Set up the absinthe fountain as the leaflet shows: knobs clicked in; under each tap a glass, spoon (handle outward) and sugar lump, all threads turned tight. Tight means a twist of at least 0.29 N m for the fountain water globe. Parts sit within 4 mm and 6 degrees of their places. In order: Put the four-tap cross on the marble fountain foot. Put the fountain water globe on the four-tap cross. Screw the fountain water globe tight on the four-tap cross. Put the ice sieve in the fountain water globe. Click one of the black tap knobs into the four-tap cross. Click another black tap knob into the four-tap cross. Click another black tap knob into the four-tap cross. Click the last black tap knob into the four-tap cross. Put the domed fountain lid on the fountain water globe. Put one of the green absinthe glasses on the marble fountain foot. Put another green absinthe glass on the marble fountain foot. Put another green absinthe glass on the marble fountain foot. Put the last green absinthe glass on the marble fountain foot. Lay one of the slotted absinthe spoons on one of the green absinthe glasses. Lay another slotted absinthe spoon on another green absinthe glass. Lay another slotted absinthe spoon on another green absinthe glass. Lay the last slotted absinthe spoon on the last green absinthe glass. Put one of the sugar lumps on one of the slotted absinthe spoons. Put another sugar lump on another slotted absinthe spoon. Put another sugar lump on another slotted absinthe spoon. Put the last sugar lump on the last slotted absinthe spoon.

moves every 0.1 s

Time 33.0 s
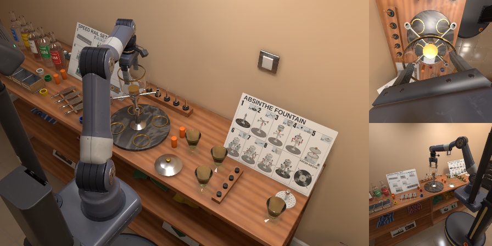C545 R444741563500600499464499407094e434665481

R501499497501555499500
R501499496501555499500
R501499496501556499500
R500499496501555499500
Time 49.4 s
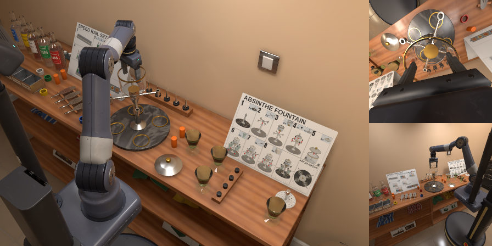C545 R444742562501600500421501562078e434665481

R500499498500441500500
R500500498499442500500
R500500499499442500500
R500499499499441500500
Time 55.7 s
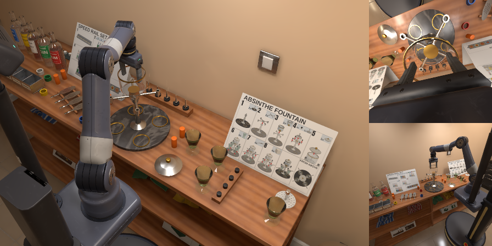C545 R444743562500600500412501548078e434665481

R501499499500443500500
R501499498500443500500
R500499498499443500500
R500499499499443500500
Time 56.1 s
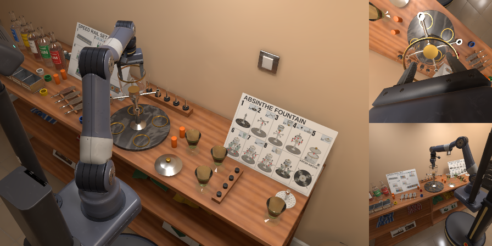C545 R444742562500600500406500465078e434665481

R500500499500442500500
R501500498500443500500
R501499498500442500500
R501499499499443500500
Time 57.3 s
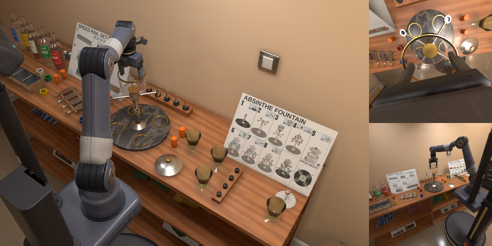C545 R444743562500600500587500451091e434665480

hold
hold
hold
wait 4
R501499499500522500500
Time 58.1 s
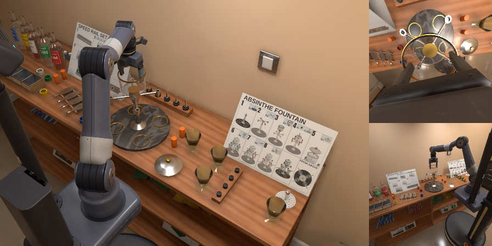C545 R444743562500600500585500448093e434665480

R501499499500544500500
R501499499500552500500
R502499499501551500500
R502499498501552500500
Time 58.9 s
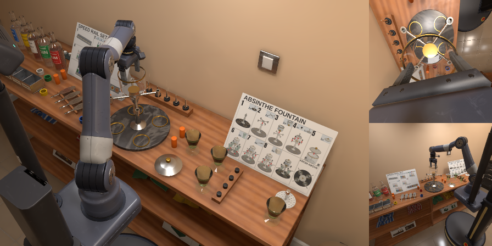C545 R443743563500600499449499414094e434666481

R502499496501552499500
R502499495501553499500
R502499495501552499500
R502499495501552499500
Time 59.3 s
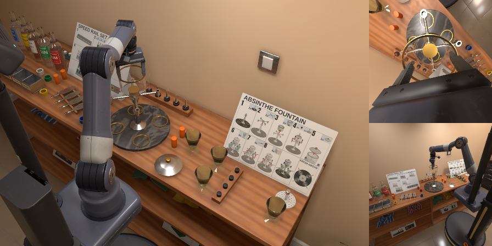C545 R444743564499600499403499475094e435666481

R501499494501552498500
R501499494501552498500
R500499494501553498500
R500499494501552498500
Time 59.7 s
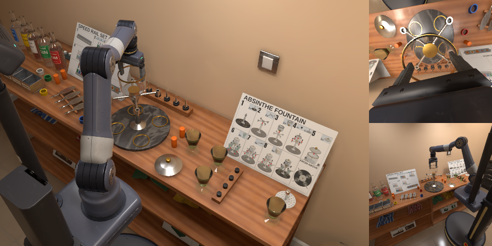C545 R444743564499600500415499552094e435666481

R499498494500551498500
R499498494500551498500
R498498494500552498500
R498498495500552499500
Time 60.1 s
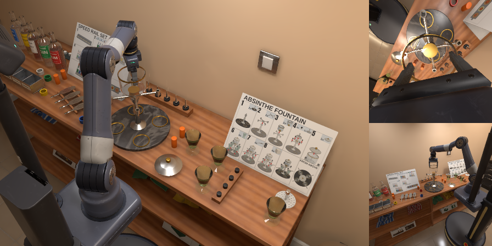C545 R445743563499600500477500597094e435665481

R498498495500548499500
R497498496500534499500
R497498496500521499500
R497498497500514499500
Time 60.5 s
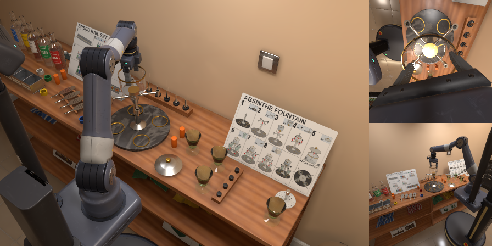C545 R445743563500600500523500597094e435665481

R497498497500513499500
R497498497500513499500
R497498497500513499500
R497498497500513499500
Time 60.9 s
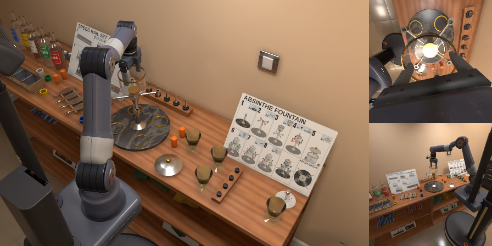C545 R445743563500600500542500591094e435665481

R497498497500513499500
R497498498500512499500
R497498498500513499500
R497498498500513499500
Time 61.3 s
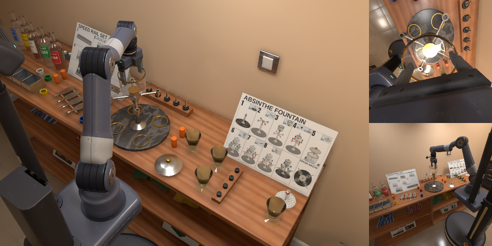C545 R445743562500600500559500581094e435665481

R497498498500513499500
R498498498500513499500
R498498498500513499500
R498498498500510499500
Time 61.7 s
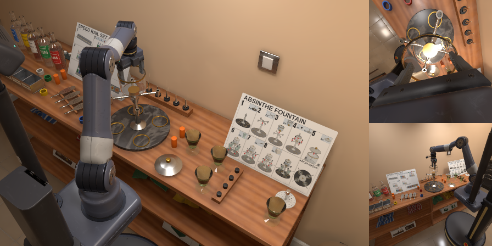C545 R445743562500600500572500569094e435665481

R500499499500496500500
hold
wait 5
R500499499500501500500
R500499499500503500500
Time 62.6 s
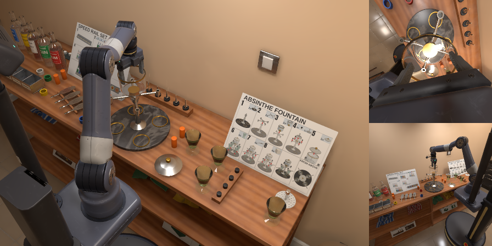C545 R445743562500600500569500572094e435665481

R500499499500503500500
hold
R500499499500502500500
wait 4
R500499499500502500476
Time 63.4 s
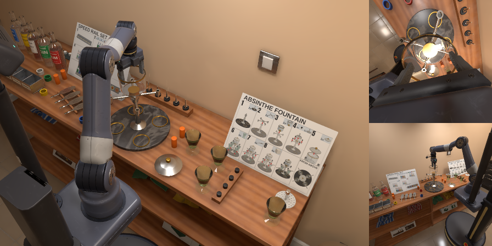C545 R445743562500600500570500571094e435665481

hold
hold
hold
hold
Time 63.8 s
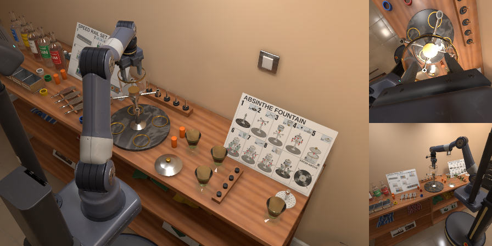C545 R445743563500600500571500570070e435665481

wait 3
R501499497
R502499497
hold
hold
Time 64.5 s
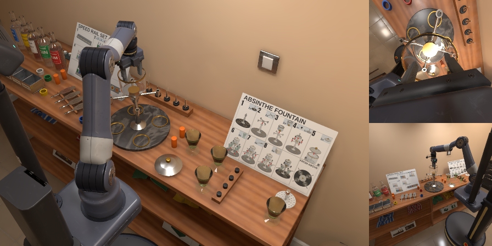C545 R445743562500600500571500570070e435665480

R500500498
hold
R500494499
R500486499
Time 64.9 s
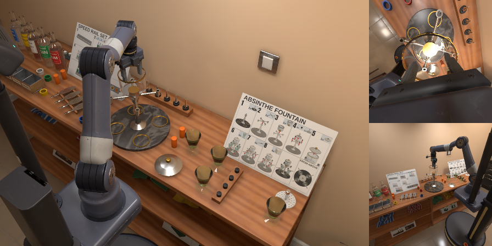C545 R445741562500600500571500570070e435665480

R501479498
R503474497500498500500
R508477494500496499500
R516484489499494499500
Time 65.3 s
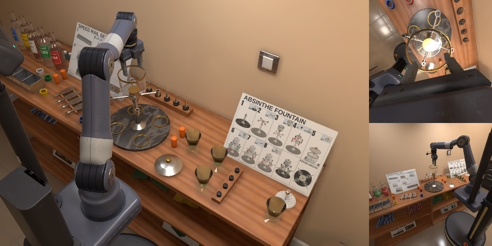C545 R447732560501600500568500573070e435664478

R526495483498491499497
R537505476499489498500
R544513471499489498497
R548518467498489498500
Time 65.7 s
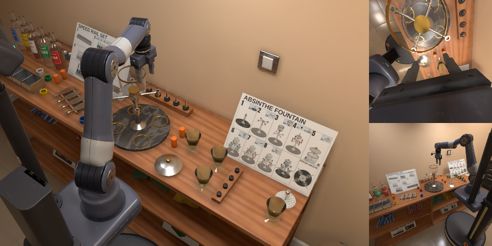C545 R464735550503600498556500583064e439661472

R552521466498489498497
R552521465499489497500
R551519466499489497497
R551519466499488497500
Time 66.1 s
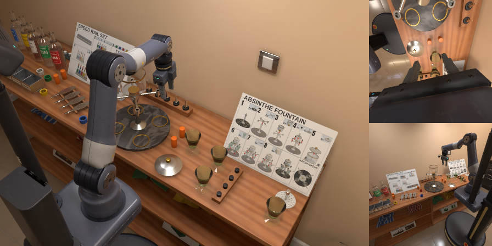C545 R487745536507600497541500591058e445660467

R551521466499488497500
R552521466499489498500
R551520466499489498495
R551520466499489497500
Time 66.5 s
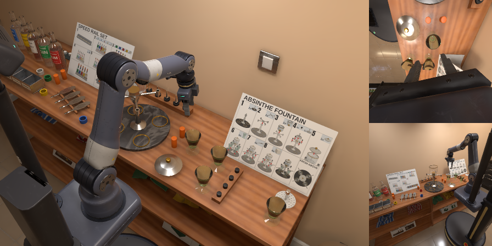C545 R509754521510599498524500597053e453660464

R550520467499489497497
R551521468499489497500
R551520468500489497497
R552520467500489497500
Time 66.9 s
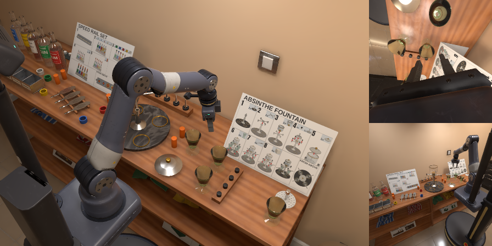C545 R532763507514599499507500600047e464664462

R550520467500489497500
R551520467500489496500
R551520468500489496496
R551521468500489497500
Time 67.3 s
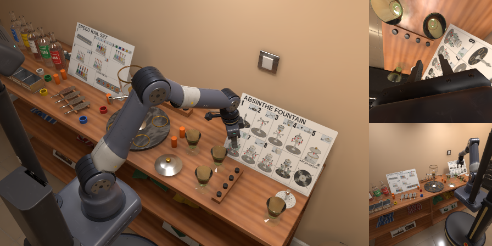C545 R555773493518598502490500600043e478670459

R551521468500489497500
R551520467500490497500
R550520468501491498500
R551520467501491498500
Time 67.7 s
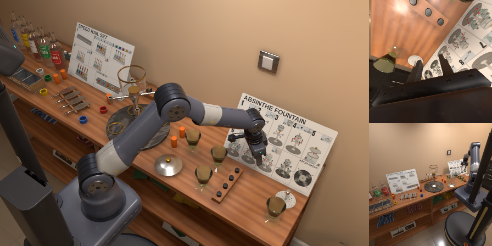C545 R577782479520598506475499597043e493682453

R550520467500491497500
R550521468500491497500
R547520470501492498500
R540517474501493498500
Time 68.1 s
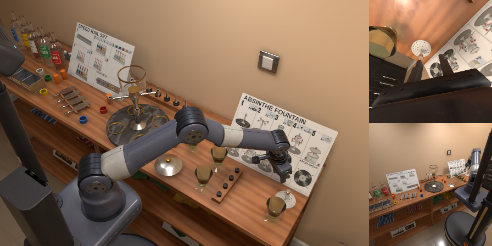C545 R598791465522597510463499593043e507699446

R530512480500495498500
R521507487500497498500
R512504493501498499500
R504501497
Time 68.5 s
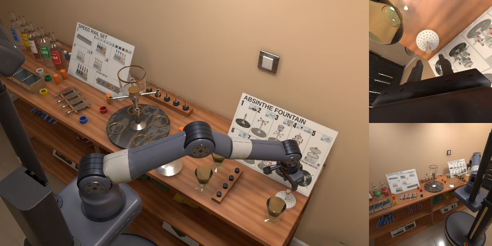C545 R607794460523597512458499591043e513711443

hold
hold
hold
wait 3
R498499501
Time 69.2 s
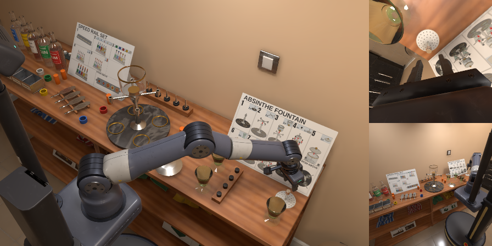C545 R607794460523597512458499591043e513712442

R497498502
R498498501
R499499500
hold
hold
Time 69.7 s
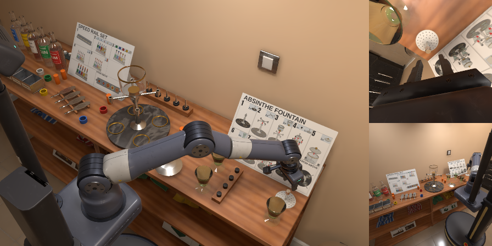C545 R606794460523597512458499591043e513711443

R499505500
R500513499
R501520499
R501521499499500499500
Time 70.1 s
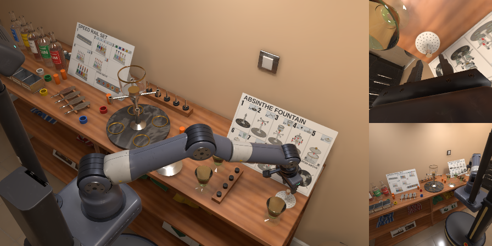C545 R607801460523597511458499591043e514715443

R500520500
R499516500
R499512500
R499506500
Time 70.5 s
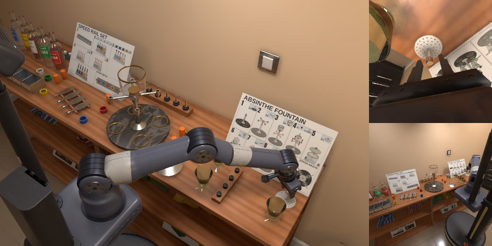C545 R607807460524597511458500591043e516719443

R499502500
hold
hold
R499499500500500500460
R499499500500500500460
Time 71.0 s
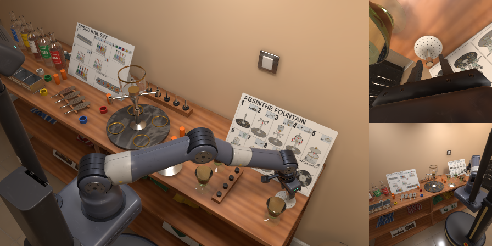C545 R607808460524597511458500591043e516719443

R499499500500500500460
R499499499500500500467
hold
hold
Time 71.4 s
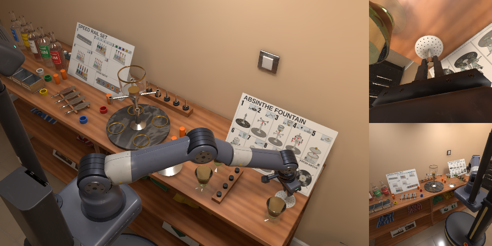C545 R607808460523597511458500591017e516719443

hold
hold
R499491500
R498482500
R495473503500498500500
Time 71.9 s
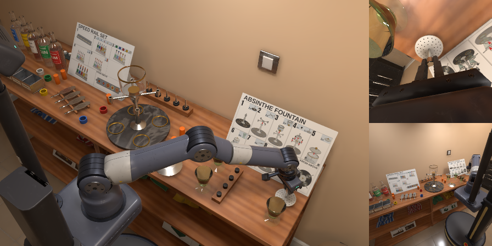C545 R607803460523597511458500591017e515717443

R490470506500496500500
R480468512500493500500
R470467519500490500500
R460467526500486500500
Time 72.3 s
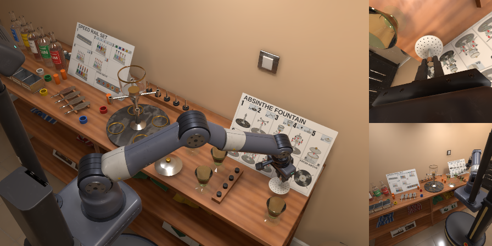C545 R597790467522597513447500585017e509702445

R454469529500484500500
R450469531500483500500
R449469532500482501500
R449469533500481501500
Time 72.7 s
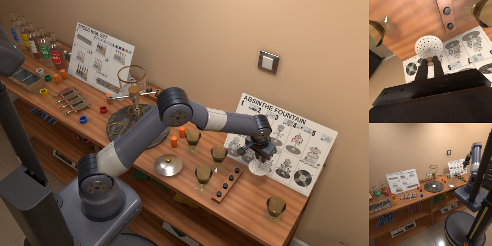C545 R575777480518597519426501568017e495682449

R449470532501482501500
R449470532501482501500
R449470532500482501500
R449469532500482500500
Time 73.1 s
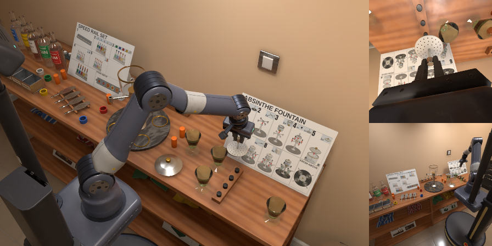C545 R553764494512597523411500546017e479669452

R449469532500482500500
R449469533500481501500
R450470532500481501500
R450469532500482500500
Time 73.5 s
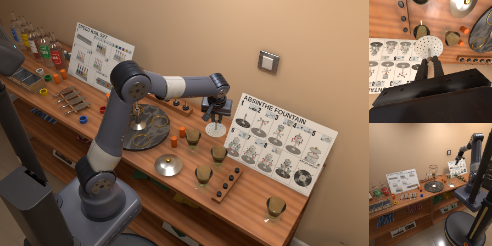C545 R531751508506597525402501519017e464661453

R450469532500482500500
R449469532500482501500
R449469532500482501500
R450470531501482501500
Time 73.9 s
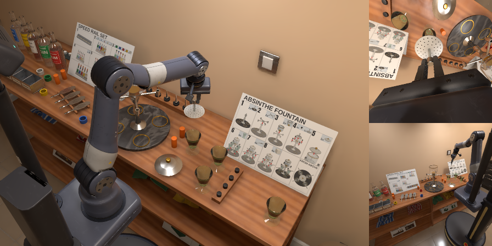C545 R509738522498597525400500492017e452657453

R450470532501482500500
R450470532500482500500
R449471532500482501500
R450475532500484501500
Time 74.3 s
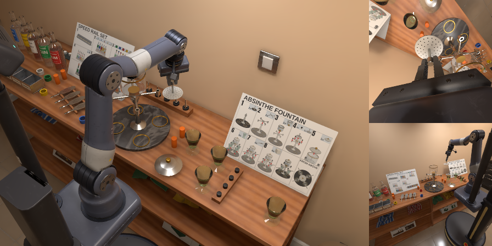C545 R486726536492597524406500466017e444655453

R449479533501485500500
R447484534501486500500
R445486535500487501500
R446489536500488501500
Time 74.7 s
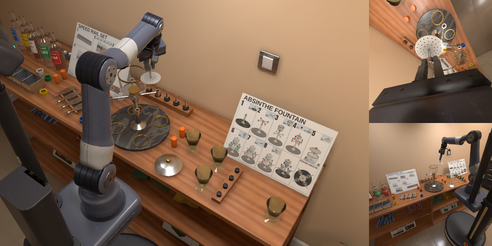C545 R463719551487597522415500448017e440656459

R450492534500489501500
R456495528501491501500
R466498522501493500500
R478501514501495500500
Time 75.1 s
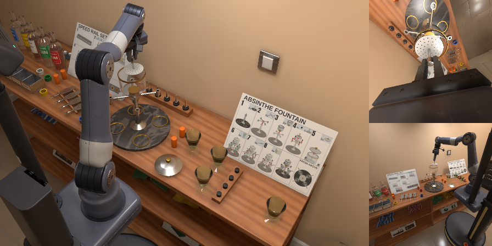C545 R445718562484597520422501437017e437659467

R488504507
R496504502
R499503500
hold
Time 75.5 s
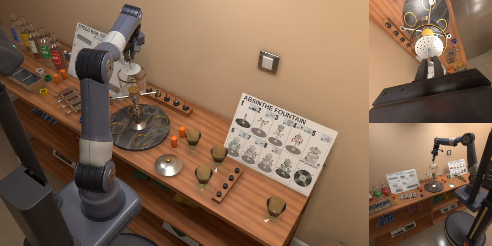C545 R443720564484597520423500436017e436659469

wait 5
R501499498
R502499497
hold
hold
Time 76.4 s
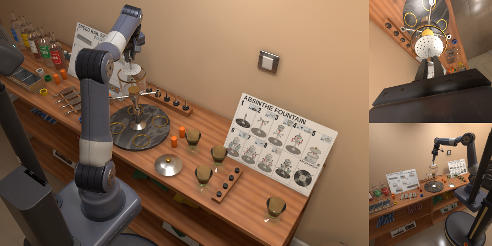C545 R444720563484597520423500436017e436659469

hold
R501507498
R501515498
R501522498
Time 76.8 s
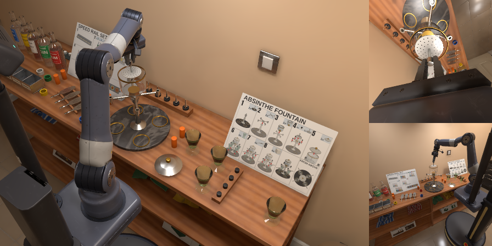C545 R444724563484597520423500436017e436659469

R501525498
R501528499
R500530499
R500528498
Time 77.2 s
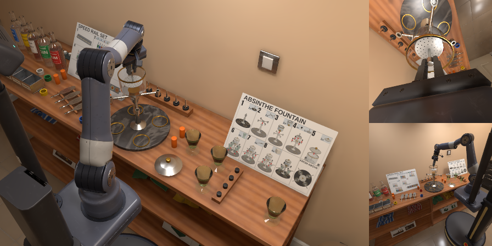C545 R444737563484597520423500436017e437660471

R500523498
R501517499
R501512499
R500507498
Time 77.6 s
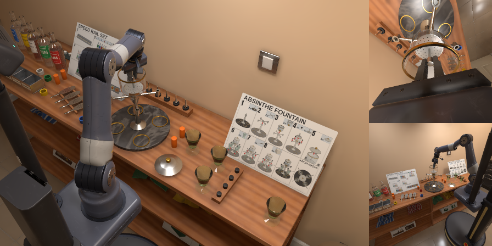C545 R444745563484597520423500436017e437661473

R500504498
hold
R500500499500500500525
hold
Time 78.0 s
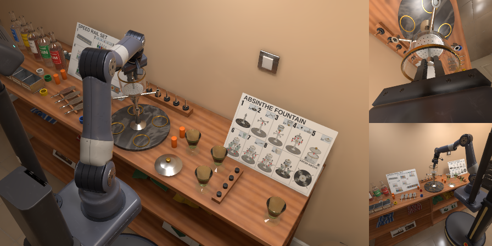C545 R444746563484597520423500436024e437661473

hold
hold
hold
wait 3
R501490499
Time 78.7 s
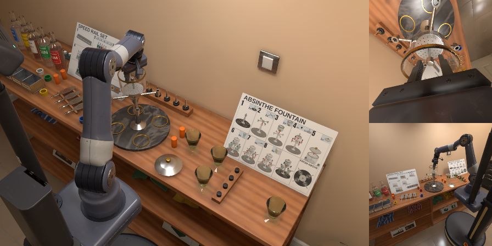C545 R444745563484597520423500436042e437661473

R501481499
R501474498
R502470497500501500500
R506469493500504500500
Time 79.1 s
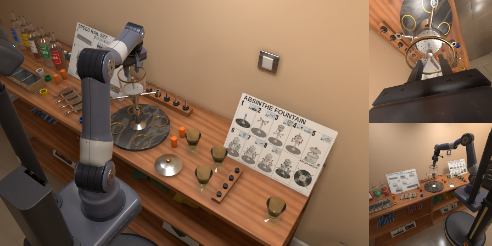C545 R444735563484597521422501437042e437660470

R512474488499509499500
R521484480498514499500
R529497472498519499500
R536512466498522499500
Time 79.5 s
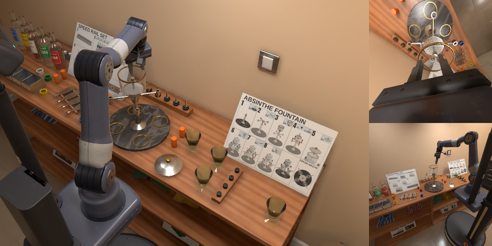C545 R453729555489597521411500454042e437657462

R540522463497524499500
R543529461496525499500
R542531462497524499500
R542532462497524499500
